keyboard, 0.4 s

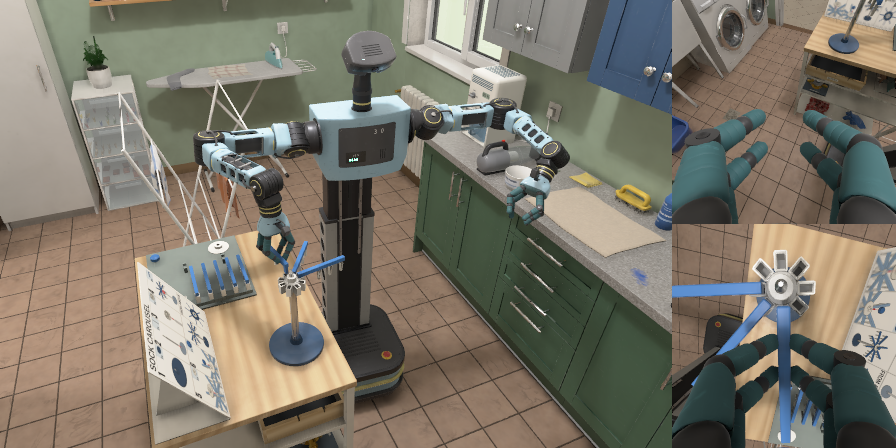R -170 850 1069, 7 99 -10, -83 0 -56, 5, tips 19 -11 130, 19 11 130, -19 11 130, -19 -11 130. L 550 825 1225, -54 64 -54, -71 0 70, 34, tips 18 25 131, 19 -25 131, -19 -25 131, -19 25 131. Base. Camera 1155, 0 57 82, 100 1 0

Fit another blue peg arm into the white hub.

R> f9 x5
